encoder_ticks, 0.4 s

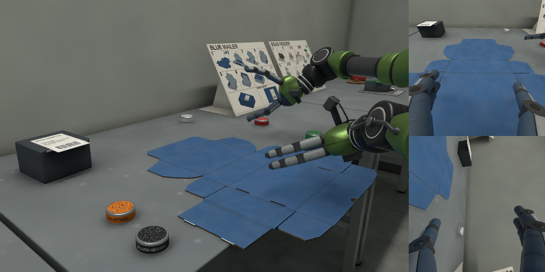R joints 24 22 67 43 -70 -72, 716 -294 136, 77 63 -8, 7 5 100, 126, tips 0 -75 145, 12 74 147, -12 74 147. L joints -50 -13 99 -14 -20 120, 468 -74 71, 89 0 -45, -4 -100 -7, 126, tips 0 75 145, 12 -74 147, -12 -74 147. Torso joints 628. Base. Camera 182 561 317, 61 -73 -30, -77 -64 1
2324,2293,2805,2533,1247,1227,126,0,-75,145,12,74,147,-12,74,147,1484,1903,3176,1892,1819,3410,126,0,75,145,12,-74,147,-12,-74,147,628,0,0,2048

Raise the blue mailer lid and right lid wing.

2326,2288,2816,2533,1244,1229,126,0,-76,145,12,74,147,-12,74,147,1481,1901,3178,1881,1818,3420,126,0,75,145,12,-74,147,-12,-74,147,628,-7,-1,2048
